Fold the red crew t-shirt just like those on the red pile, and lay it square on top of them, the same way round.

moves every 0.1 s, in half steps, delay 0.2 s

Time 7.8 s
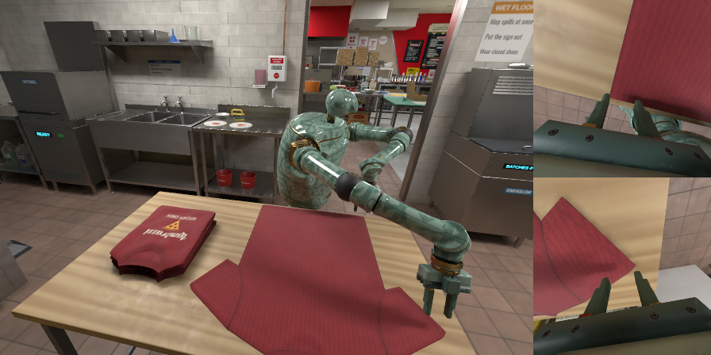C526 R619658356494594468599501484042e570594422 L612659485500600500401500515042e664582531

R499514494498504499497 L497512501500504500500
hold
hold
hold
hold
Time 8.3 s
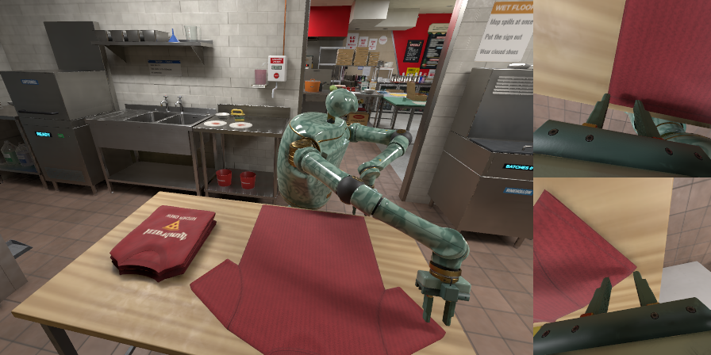C526 R618662354494594467598500481039e572597423 L612662485500600500402500519042e663585530

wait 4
R501498503
hold
hold
hold
R497502501 L499504502
R496508499 L498510503
R494516501 L496516502
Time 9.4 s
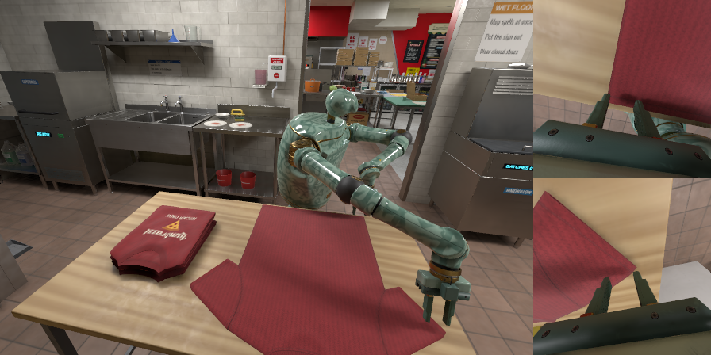C526 R619662354494594466598500481039e571597423 L612662485500600500402500519042e663585530

R494518501 L496518502
R493518500 L496520502
R493518500 L495520504
R493518500 L496518502
R494514501 L497512501
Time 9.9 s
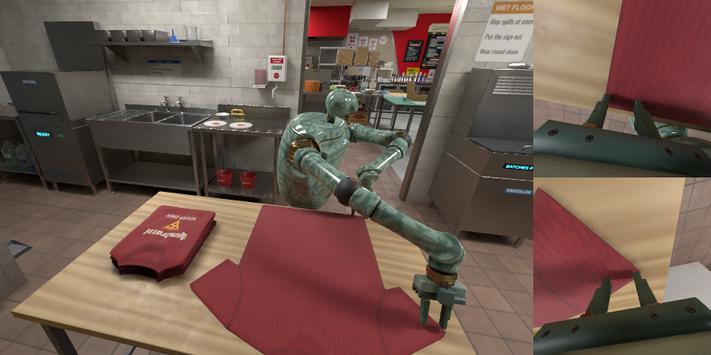C526 R617666354494594466598500481039e571599422 L611667485500600500402500519042e663587529

L499506502500500500497
L499506502
hold
hold
hold
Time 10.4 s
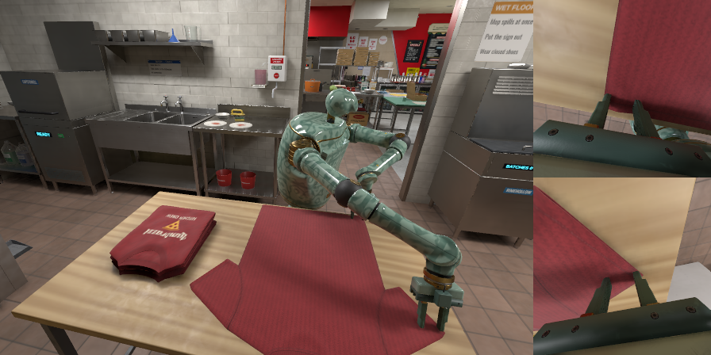C526 R617668354494594466598500481039e570600422 L610669485500600500402500519039e662589529

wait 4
R497502501500500500493 L499504502500500500493
R494502501500500500490 L496504502500500500490
R492502502 L493504503498500499494
R492502502500500500490 L493504503498500499490
R492502502500500500490 L493504503500500500495
R493504503502500501497 L494504501501500498497
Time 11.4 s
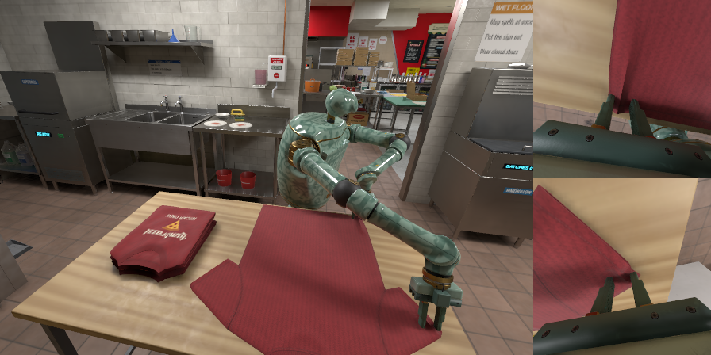C526 R616668354494594466598500481029e568600422 L610669486500600500402500519026e662589529

R493502503 L494504501
R493502503500500500493 L493504503500500500490
R492502502 L493504503
R492502502500500500497 L493504503500500500496
R492502502 L492504502
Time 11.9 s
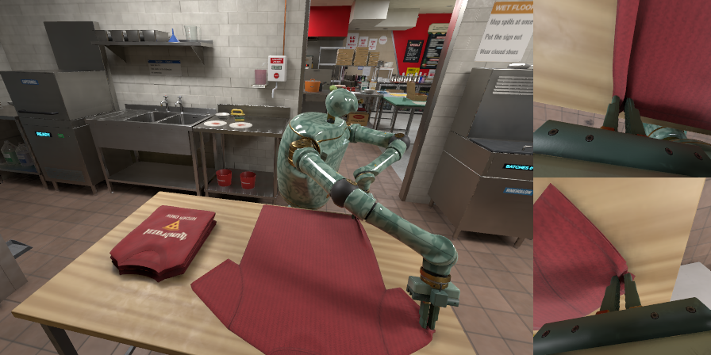C526 R614668355494594466598500481010e566599420 L608669486500600500402500519011e661589528

R493502503 L492504502
R494502501 L493502503
hold
R497502501
hold
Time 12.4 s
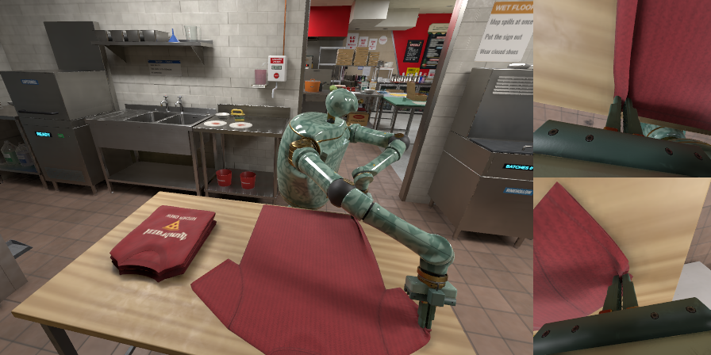C526 R613668355494594466598500481004e563598420 L606669486500600500402500519006e660589527

hold
R496488502 L497502501
R493470503499500497500 L497498501499500497500
R489454502499500494500 L496496502499500494500
R484446501500500493500 L496494502499500494500
R481440504500500493500 L496492502499500494500
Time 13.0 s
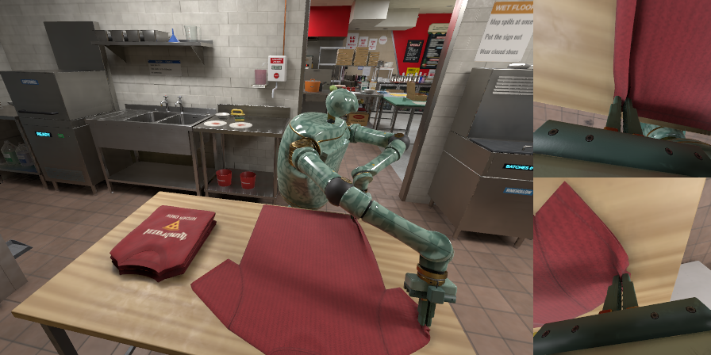C526 R612665355495594466598498481004e561596419 L606669486501600500402501519005e660588527

R475438505498500492500 L496490502499500494500
R468436507498500492500 L496490502498500492500
R463436508498500492500 L496488502498500492500
R456440508500500490500 L496488502498500492500
R450444509499500487500 L497488501498500492500
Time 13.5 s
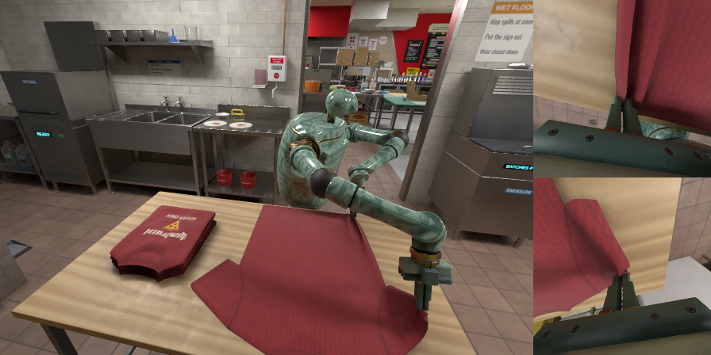C526 R605649356502594465598491481004e547588416 L605667486507600499402508519005e657585525

R442448511500500486500 L496490499498500492500
R436452512502500487500 L494490501499500494500
R437460510502500489500 L496492502499500494500
R442466511501498491500 L499492502499500494500
R447474510501498491500 L497494501499500494500
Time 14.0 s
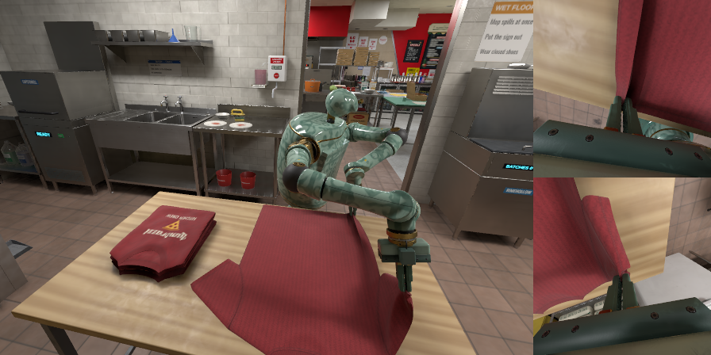C526 R591636359513593465596480481004e525584417 L604664487514599497403514518005e653581523

R456478508500500493500 L497494501
R474488506 L499496502499500497500
hold
hold
R500498500
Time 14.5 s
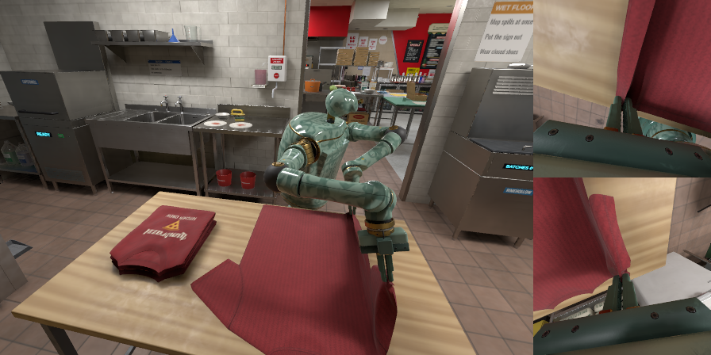C526 R581631361518592465595474482004e511586421 L604663487517598497403518518005e651579523

hold
hold
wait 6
B499500500
B494497500
B484492500
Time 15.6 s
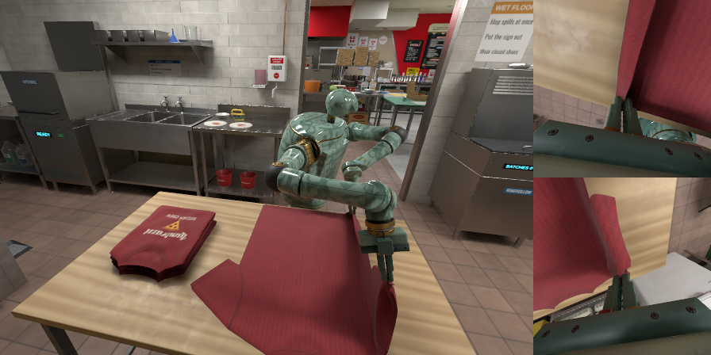C526 R581630361518592465595474482004e511585421 L604663487517598497403518518005e651578522

B473486501
B464482500
B461481500
B464482500
B472485501
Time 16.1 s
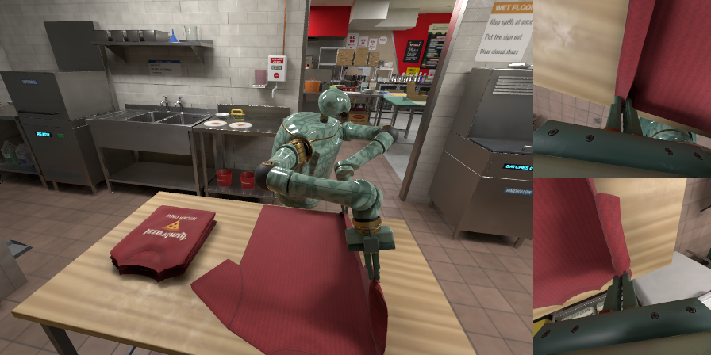C526 R570630363518592465595475482004e500585423 L593663489517598497403518518005e640578525

B481490500
hold
R504500501500500500500
hold
hold
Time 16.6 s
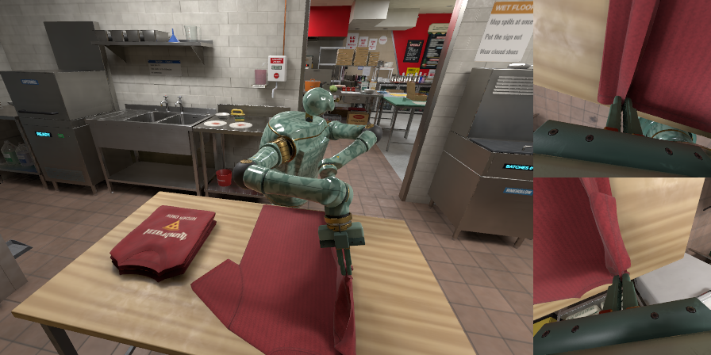C526 R555630366518592465595474482004e486586425 L579663492518598497403518518005e626578527

hold
hold
hold
hold
hold
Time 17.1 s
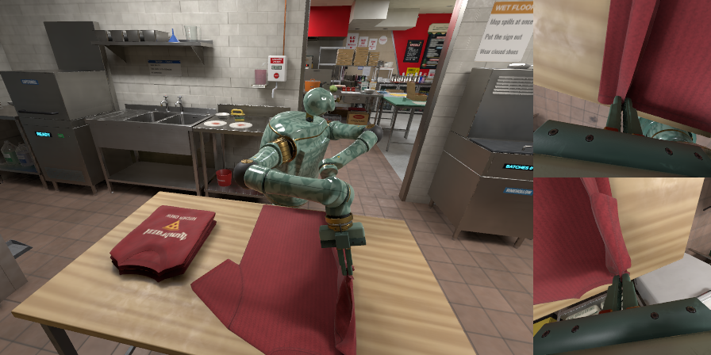C526 R556631366518592465595474482004e487586425 L579663492517598497403518518005e626578527

hold
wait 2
R483504503501500496500 L500500500499500497500
R467510506500500490500 L500500500501500496500
R453518509500498486500 L497500501503498492500
R448524508501498484500 L497500501502498489500
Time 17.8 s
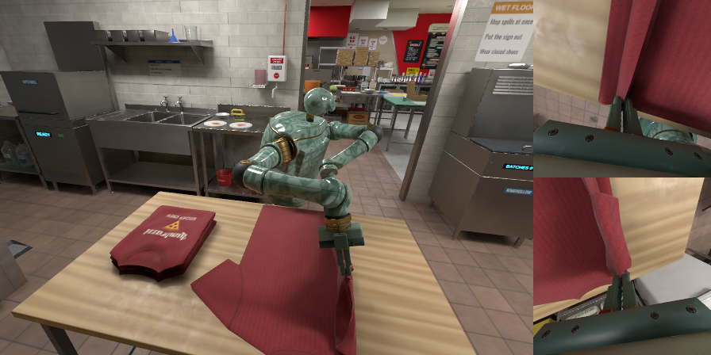C526 R554631366520592465594473482004e485586426 L580663491518598497403519518005e626578527

R444530508501498481500 L500502500502498489500
R443534509502498479500 L502502501502500489500e481506489
R443538512501498477500 L500502500501500488500e485516490
R449542511501498477500 L499502502502498487500e488526489
R454546510501496477500 L499504502502498487500e492540490
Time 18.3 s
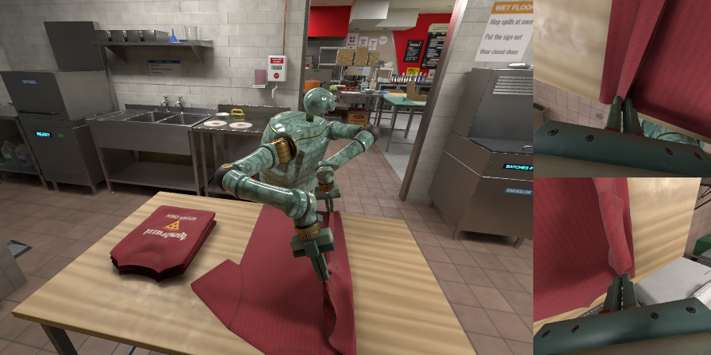C526 R541639368535587466589458483004e469593434 L580664491527596499405527518005e621578525

R460550509502496479500 L500504500503498488500e498560492
R464552507502498482500 L500504500503498488500e501570496
R468552507502498482500e478524526 L500504500503498488500e499576497
R474550506501496484500e484524520 L502502501502498487500e496572499
R479548505500498486500e490522515 L502502501501498488500e493568503
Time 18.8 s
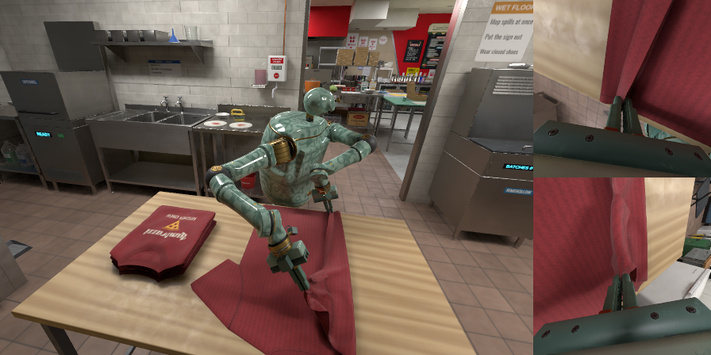C526 R530652370552580468580442485004e458599444 L580664491538593502409537517005e620590523

R485540504501498488500e493516510 L500502500501498491500e492560504
R489532505501498491500e498514506 L500502500500500493500e492550504
R496518502 L500502500501500496500e495530504
R498506499499500497500
hold
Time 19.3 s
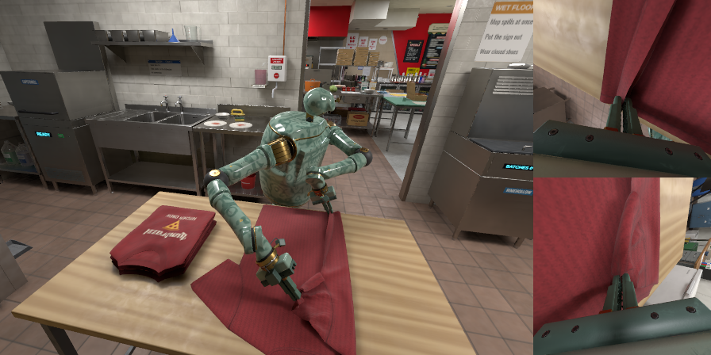C526 R526663372561574470573434486004e455605448 L579665491545589504412543517005e618606523

R499498502
hold
hold
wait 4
R499498502500500500505 L501498503500500500504
R499498502500500500513 L499498502500500500512
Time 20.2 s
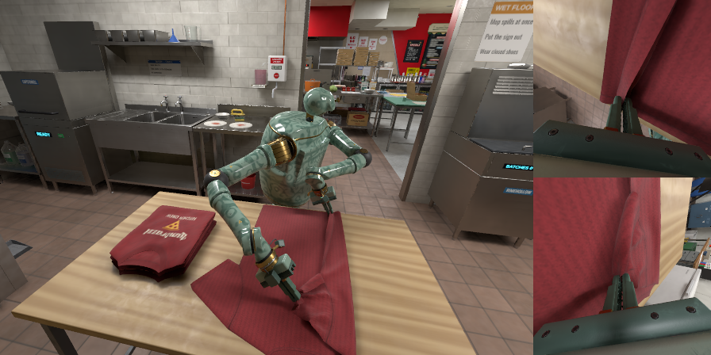C526 R526663372562573470573433486004e455605448 L580665491545589504412544517005e618608524

L499498502501500503500
R499498502500500500507 L497498501501500503507
R497498501 L499498502501500503500
R496498502501500503500 L496498502501500506500
R491498503 L492500502503500509500
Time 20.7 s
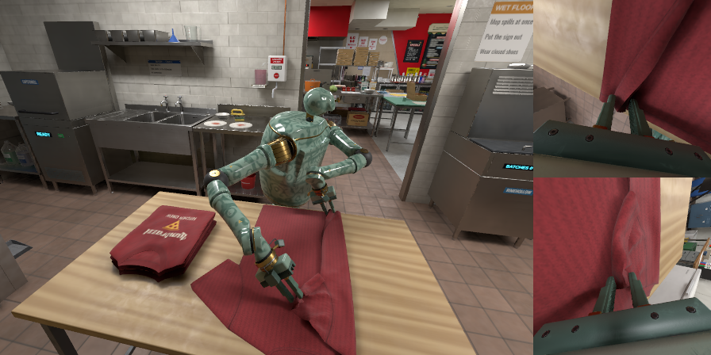C526 R525663372562573470573433486024e455605448 L579665491544590504411542517024e618608524

R485498504501500506503 L488500504504500515500
R477498506501500506500 L481498504506498519500
R473496508501500506500 L477498506506498519504
R469496510501500506500 L472498505508500517500
R466498511501500506500 L469498506506500516500e495522504
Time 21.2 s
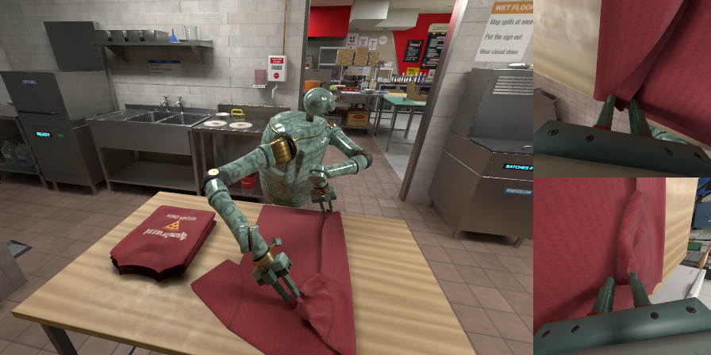C526 R521663373559576471575436485027e454604449 L576665492533594508407531518024e620610525

R466496511501500506500 L471498504506498516500
R467494509501500506503 L473500504505498518500
R470494509502500508500 L480498501505500518500
R474492509502500511500 L486496500504500515504
R480482511503500514500 L487486498504500512500
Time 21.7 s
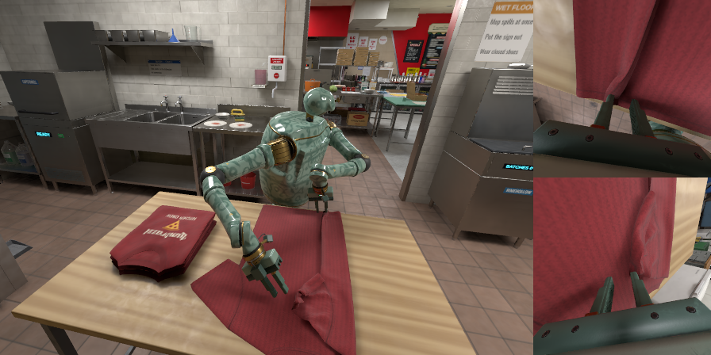C526 R513662375555579471579440485030e451604453 L569664493518598513403515518028e619615526

R481470514503500517503e495486507 L488476497503500509500
R483456518504500519500e494482505 L490462493502500508500e501488496
R484448520504500522500e495478504 L492454494502500508503e502476494
R488440521504498522500 L493446493502500508500
R491438520504498519500 L494446491502500508500
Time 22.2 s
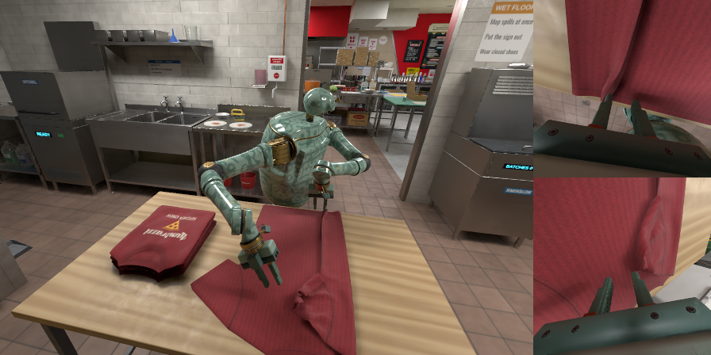C526 R508655378543586474586452483033e449600455 L566658492508598516402505519035e619615526

R495460514502500511500 L496466495
R498484506502500504503 L498486499
hold
R500500500500500500500
hold
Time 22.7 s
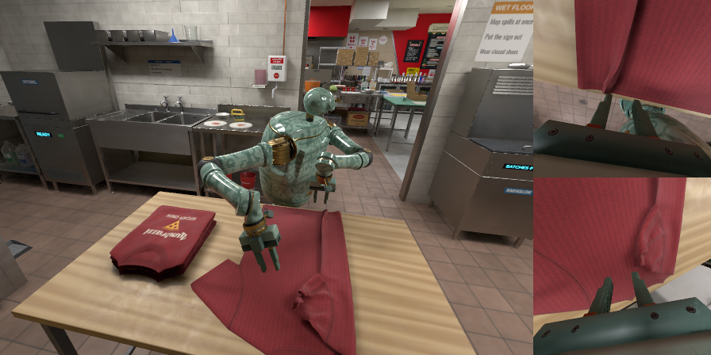C526 R506645382533591476591463483036e448595456 L565650490504598517402500519035e620608524

hold
hold
R527498496502498504505 L511500498498500499497
R556498490504494508514 L522500496498500499494
R579502484507492512500 L532502495497500498500
R586504481508492513511 L535502495498500496495
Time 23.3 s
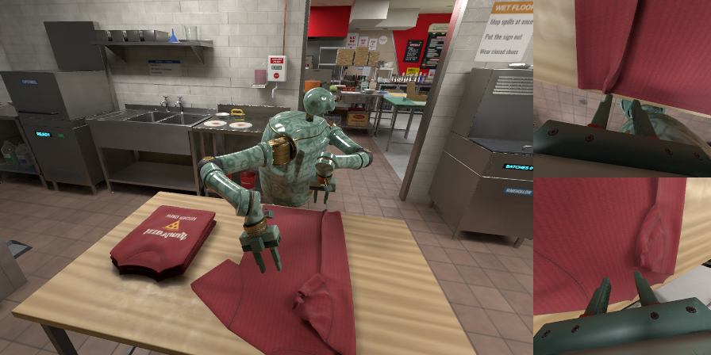C526 R507645381532592476591463483041e449595454 L565650490504598517402501519032e620608524

R593504481507490515500 L538502494496500495500
R597506479508488517513 L541504494496500495495
R598508477509488518500 L541508494496500495500e522494510
R594510479509488518513 L536508493496500495495e520488509
R583514482511486520500 L529508496496500495500
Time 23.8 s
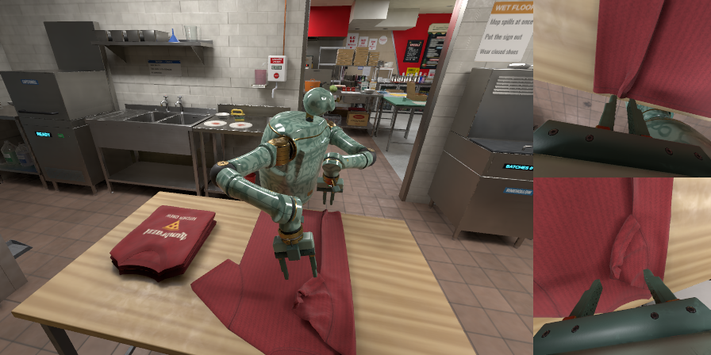C526 R530646376522596485597476489074e467592435 L574651488507599514402504519019e625608527

R569516484510486521513 L523510499495500494500
R552516487510488521500e594494472 L514514500496500495500
R534518492509488518500e578492481 L507516500498500496500
R516522494505492511500 L503520499
R507530497 L500524500499500497497
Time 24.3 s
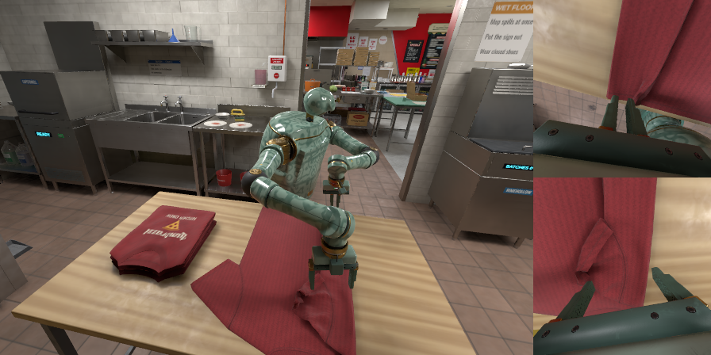C526 R550650371505600497600495499100e495592422 L582654487511599510402509518014e629607529

R502534497 L499528502500500500500
R502538497 L499530502
R502538497 L502528501500500500500
R499536497 L502526501
R498532496 L499522502
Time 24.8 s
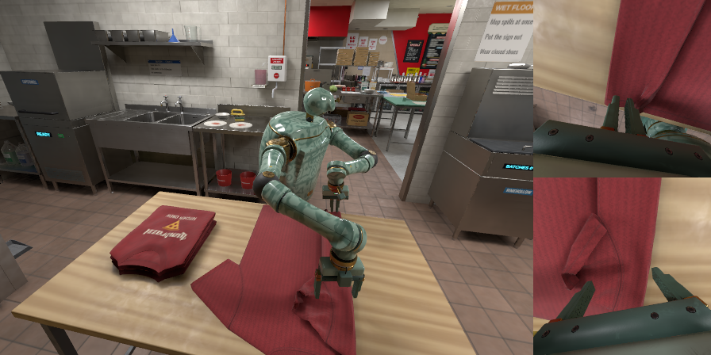C526 R553658370500600500600500502100e502594421 L582660487512599510402510519011e629613530

R497528498 L499520502
R500516500
L500504500
hold
hold
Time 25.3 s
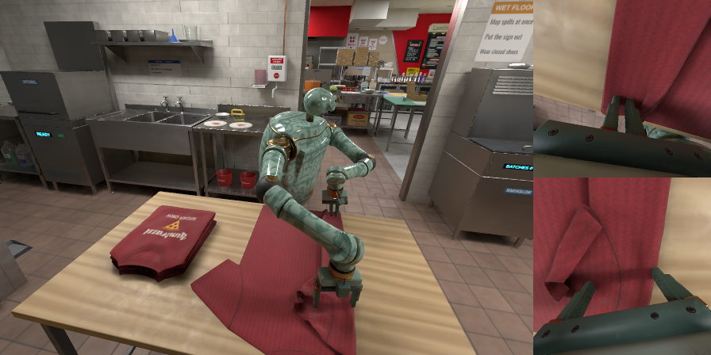C526 R553666369500600500600500502100e504597421 L582666487512599510402510519011e628617531

hold
R492498504 L495498504501500503500
R483498508 L489498505502500504500e494510501
R475498512 L487500505502500504500e493510500
R471498514 L484502506502500504500
R469500517 L482500505503500507500
